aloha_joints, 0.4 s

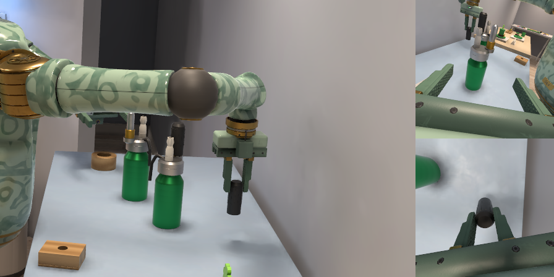R joints 108 56 -107 95 -114 97 -60, 509 -333 990, 1 0 -100, 93 -37 1, 30. L joints 100 57 -120 99 -12 61 -133, 445 137 1027, -9 -98 -19, -100 9 0, 107. Torso joints 329. Base. Camera -405 -1426 1457, 58 77 -25, 81 -58 9
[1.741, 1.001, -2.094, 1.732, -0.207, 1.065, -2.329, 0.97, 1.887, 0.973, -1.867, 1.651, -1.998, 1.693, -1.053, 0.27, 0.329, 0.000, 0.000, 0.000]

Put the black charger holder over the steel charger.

[1.599, 0.575, -2.081, 1.232, -0.336, 1.480, -2.535, 0.97, 2.061, 0.761, -1.866, 1.591, -1.898, 1.838, -1.661, 0.20, 0.328, 0.000, 0.000, 0.000]
